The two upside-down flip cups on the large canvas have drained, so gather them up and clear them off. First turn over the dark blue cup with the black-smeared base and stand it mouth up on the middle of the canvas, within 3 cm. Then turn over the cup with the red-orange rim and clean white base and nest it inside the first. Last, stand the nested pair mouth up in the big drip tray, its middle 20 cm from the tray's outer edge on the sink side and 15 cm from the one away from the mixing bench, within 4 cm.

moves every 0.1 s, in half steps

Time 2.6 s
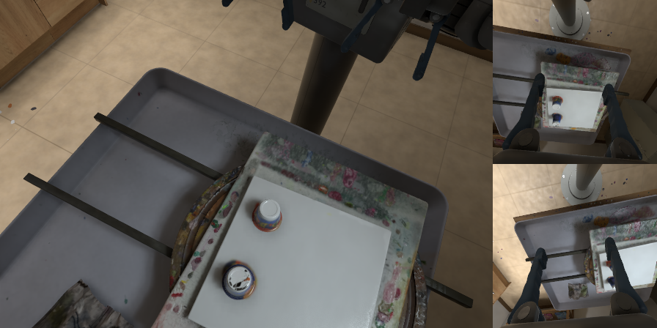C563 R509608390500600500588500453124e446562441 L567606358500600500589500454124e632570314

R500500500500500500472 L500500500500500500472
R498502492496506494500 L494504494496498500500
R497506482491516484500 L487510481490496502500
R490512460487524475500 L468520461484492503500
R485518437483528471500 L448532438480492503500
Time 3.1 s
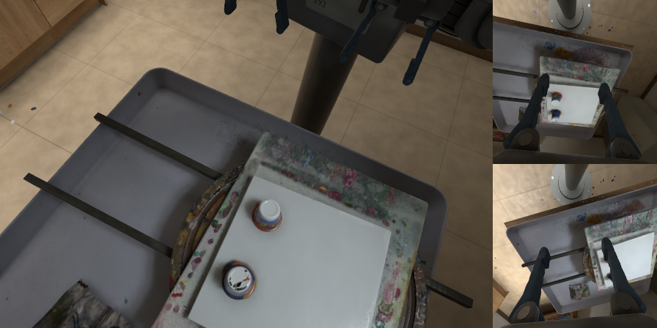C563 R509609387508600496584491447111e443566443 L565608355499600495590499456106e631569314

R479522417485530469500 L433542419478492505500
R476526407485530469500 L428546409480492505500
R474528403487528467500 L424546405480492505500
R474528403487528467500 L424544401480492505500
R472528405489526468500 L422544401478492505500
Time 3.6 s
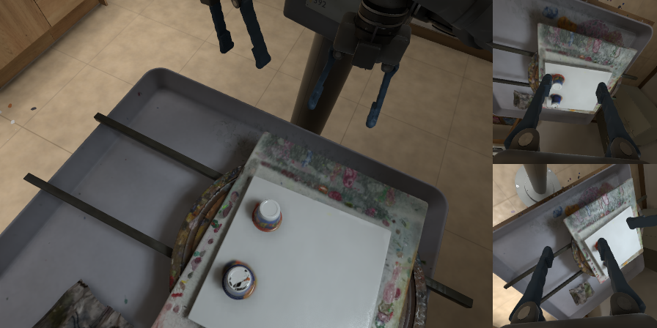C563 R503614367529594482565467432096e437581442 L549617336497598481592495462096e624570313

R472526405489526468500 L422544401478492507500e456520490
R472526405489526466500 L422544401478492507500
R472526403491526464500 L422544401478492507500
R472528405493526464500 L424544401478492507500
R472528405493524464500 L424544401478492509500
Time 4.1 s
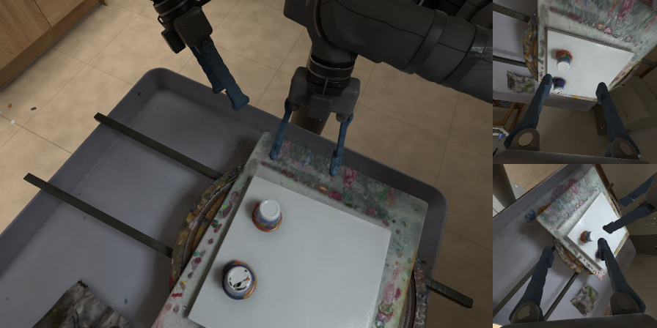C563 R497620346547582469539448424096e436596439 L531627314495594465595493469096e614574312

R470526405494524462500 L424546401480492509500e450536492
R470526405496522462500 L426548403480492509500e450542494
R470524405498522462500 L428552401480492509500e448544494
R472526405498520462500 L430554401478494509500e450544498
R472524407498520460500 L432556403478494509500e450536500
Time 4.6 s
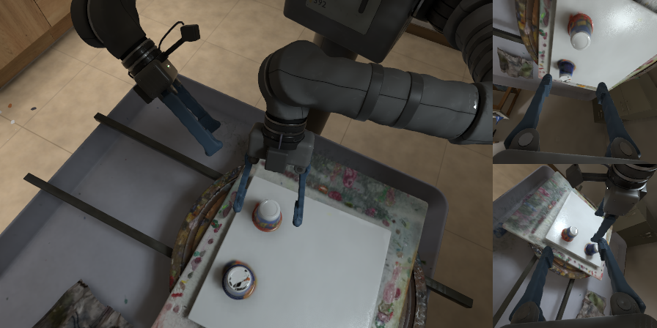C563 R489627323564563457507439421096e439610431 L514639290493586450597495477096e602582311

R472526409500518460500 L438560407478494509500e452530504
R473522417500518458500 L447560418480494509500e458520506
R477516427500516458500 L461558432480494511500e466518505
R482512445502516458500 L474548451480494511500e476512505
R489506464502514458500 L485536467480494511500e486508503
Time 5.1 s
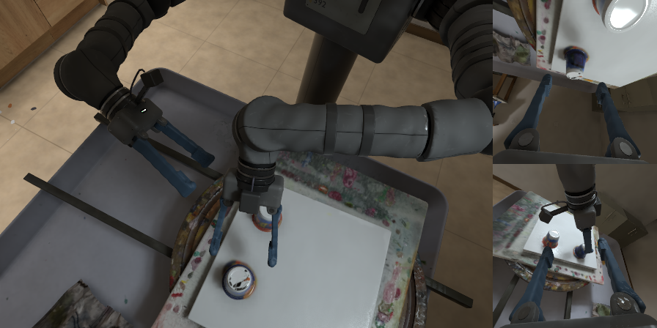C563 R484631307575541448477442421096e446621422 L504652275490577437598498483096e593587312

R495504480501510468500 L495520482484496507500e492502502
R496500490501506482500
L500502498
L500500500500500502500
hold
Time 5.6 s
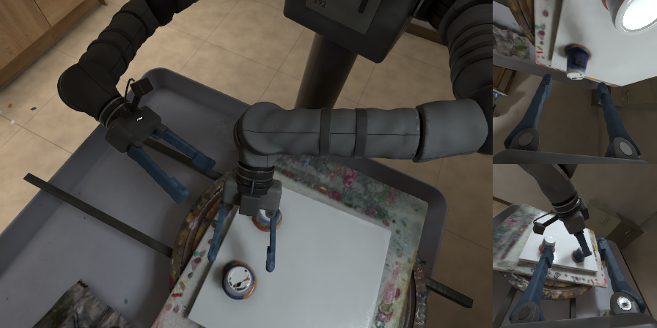C563 R483631305578532446468446422096e448626421 L503653273489573433599500484096e592588312

hold
L500502500
L498510496
L498522488e492502502
L499538478e488506502
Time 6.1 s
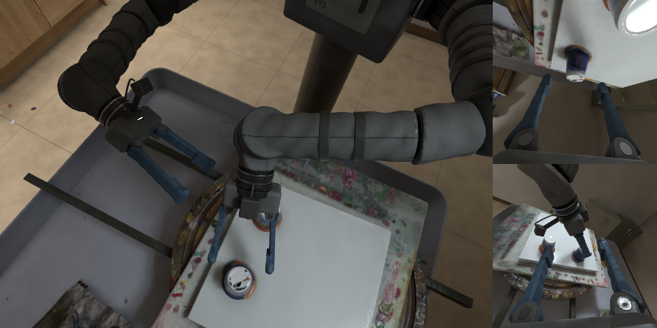C563 R483631305577532446468446422096e447626421 L503656272489573433599500484096e592588312

L497548470
L497550466
L495546468
L497532476
L497520484
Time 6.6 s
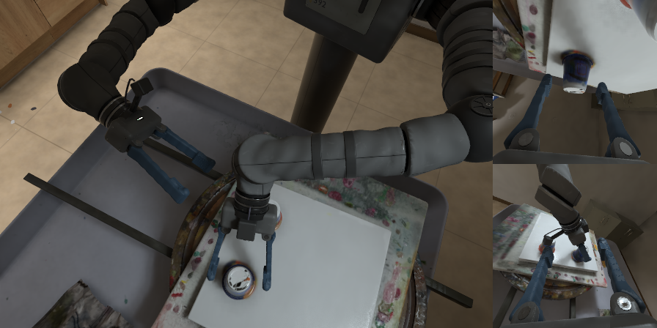C563 R483631305577532446468446422096e447626421 L502665266489573433599500484096e589593312

L498510492
L498504496
hold
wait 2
L500500500500500500460
L500500500500500500460
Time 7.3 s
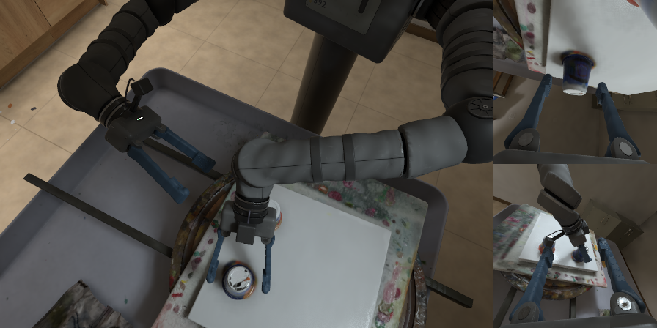C563 R483631305577532446468446422096e447626421 L502666264489573433599500484095e589594312

L500500500500500500460
L500500500500500500460
L500500500500500500482
hold
hold
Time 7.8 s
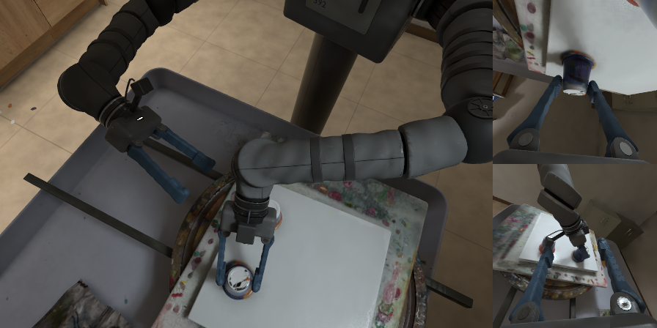C563 R483631305577532446468446422096e447626421 L502666264489573433599500484051e589594312

hold
hold
hold
R502500500500500494500 L500498500
R504500500501502484500 L500492500
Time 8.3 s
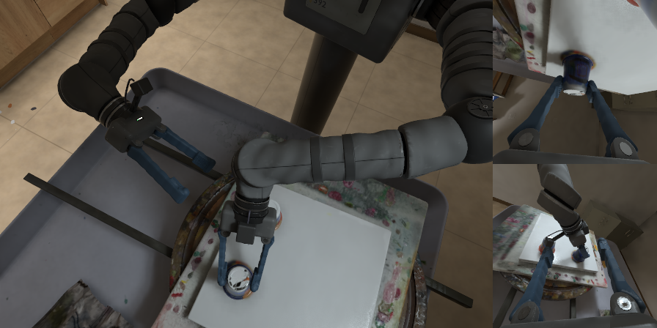C563 R483631305578531446467446422096e448626421 L502666264489573433599500484049e589594312

R506498500503504476500 L500482502502498508500
R508496498503506472500 L500472502507496522500
R510496496503504472500 L500464504513494535500
R510496496503504470500 L500460504518492543500
R510496496503502470500 L500458506520492543500
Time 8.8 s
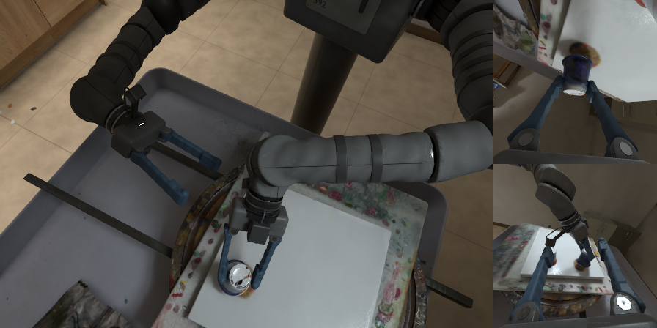C563 R485631304581517444456455422096e449633422 L502660265478575437598518488049e598594310

R510496498503502470500 L500458508520492543500
R510498496503502472500 L502458512522492541500
R510496496503502470500 L501458514524492541500
R510496496503500470500 L501458514524492541500
R510494496503500470500 L503460516526492539500
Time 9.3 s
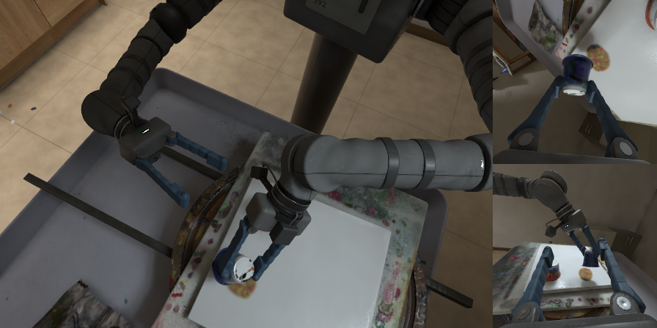C563 R487630304582500443446469422096e453640421 L502650268458575448587549501049e613598307

R510494496503500472500 L505462518529492537500
R508496496503500472500 L505460520529492537500
R510496494503498472500 L507462524531494537500
R508496494503496470500 L507464524533494535500
R508494496503496470500 L509464526533494533500
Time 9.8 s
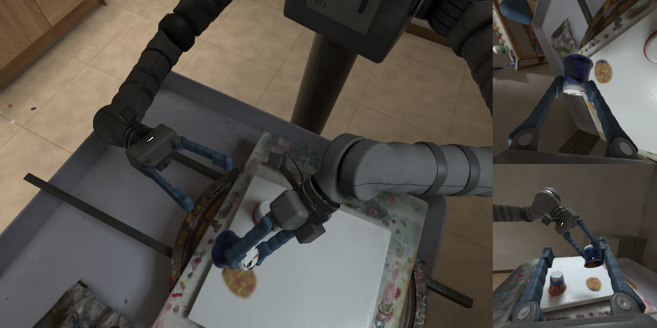C563 R489628303581482444441485421096e458646420 L504641273438570464568571522049e625603307

R510496496501496470500 L509466528535494531500
R508496496501496472500 L511466530535496531500
R510494494501496472500 L511468530537496532500
R508494494503494472500 L513470531537496530500
R508494496503494470500 L511470532539496528500
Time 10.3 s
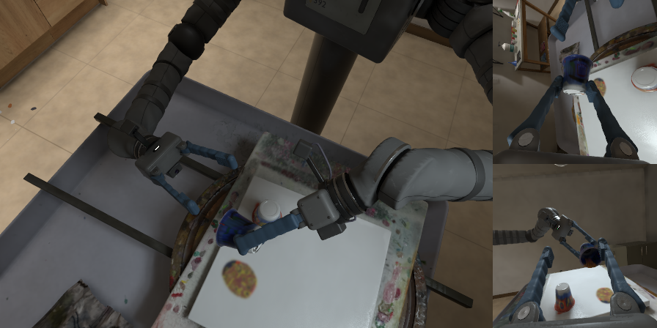C563 R491627302577467446442497419096e464651417 L506634279425563478551575542049e635609308

R508494496503492472500 L513472535541498528500
R508496496501492472500 L513474535541500526500
R508494494501492472500 L513476535541500524500
R506496496501492472500 L511478532541500524500
R510494494501492478500 L509482526543500522500
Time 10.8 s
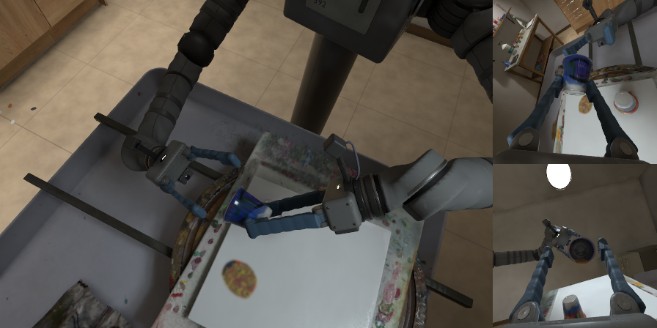C563 R493626301571451450448511415096e470654413 L509628287415552495536566566049e643614310

R518492489501496486500 L507488520543502522500
R529486481500498494500 L504492512535502517500
R535484477
R535482477 L500498502508502504500
R535482477 L500500500
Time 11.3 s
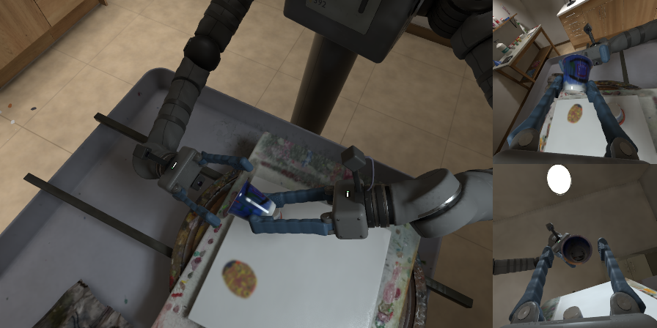C563 R499623297569447451451514414096e475654409 L510627289410542507531553579049e645619312

R527484483
R519488487
R510492492
L500500500
hold
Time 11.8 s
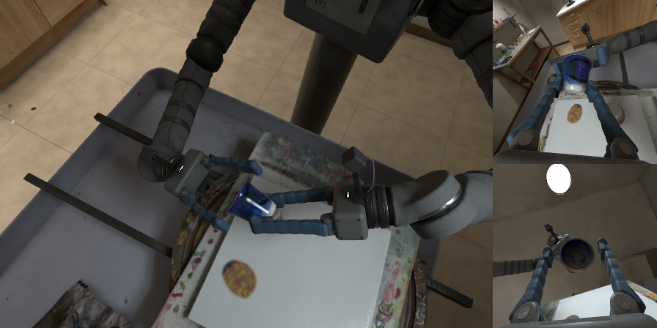C563 R503621294569447451451514414096e477653407 L510627289410542507531553579049e645619312

hold
R500500500500500500469
hold
hold
hold
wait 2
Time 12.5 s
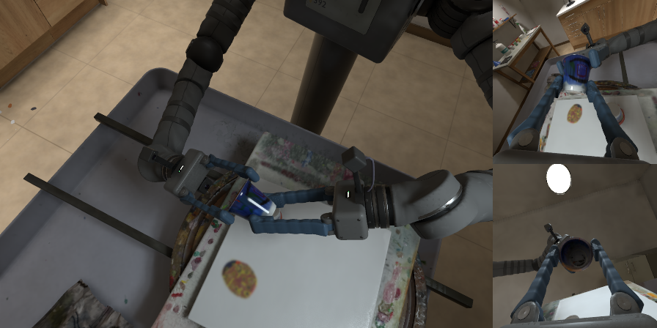C563 R503621294569447451450514414068e477653407 L510627289410542507531553579048e645619312

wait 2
L500500500500500500540
L500500500500500500540
L500500500500500500540
L500500500500500500540
L500500500500500500540
L500500500500500500534
hold
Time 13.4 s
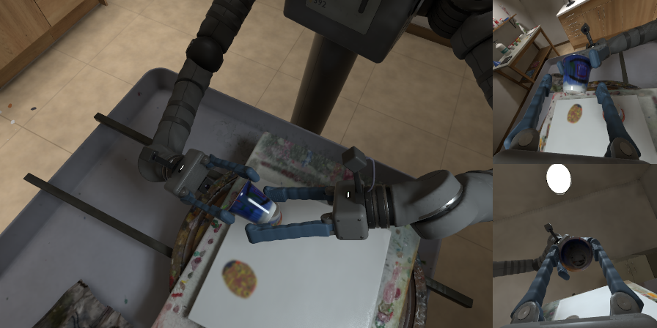C563 R503621294569447451451514414067e477653407 L510627289410542507531553579096e645619312

hold
L508500496
L524498491
R502502498504502508500 L549494482
R508504494511502520500 L573488475
